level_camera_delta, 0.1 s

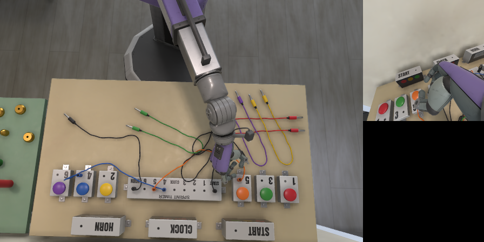R 181 875 42, 64 71 -29, -57 18 -80, 8, tips 17 28 104, 18 67 105, 6 36 87, -9 31 78, -19 33 70. Base. Camera 1120, 0 97 23, 100 0 0

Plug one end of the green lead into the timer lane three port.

R462499518511497507499t500500500i500500500m500500501r500500500l501500500
